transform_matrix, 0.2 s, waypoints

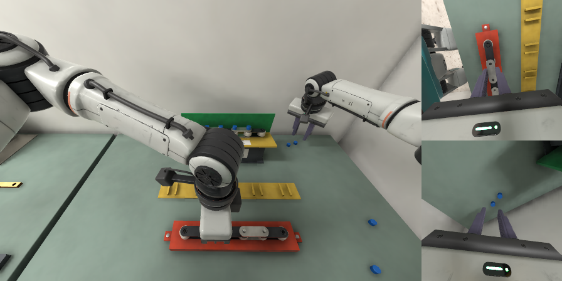R 697 -316 58, 26 -21 -94, 63 77 0, 35. L 290 16 74, 0 0 -100, 100 10 0, 23. Base. Camera 153 9 488, 73 8 -68, 11 -99 0
right matrix: -0.729 0.633 0.259 0.697 0.596 0.774 -0.213 -0.316 -0.336 -0.001 -0.942 0.058; gripper: 0.035
left matrix: -0.098 0.995 0.001 0.290 0.995 0.098 0.003 0.016 0.003 0.002 -1.000 0.074; gripper: 0.023
base: 0.000 0.000 0.000

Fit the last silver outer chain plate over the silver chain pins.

right matrix: -0.728 0.631 0.267 0.698 0.593 0.776 -0.215 -0.314 -0.343 0.002 -0.939 0.057
left matrix: -0.098 0.995 0.001 0.290 0.995 0.098 0.003 0.016 0.003 0.001 -1.000 0.075; gripper: 0.010
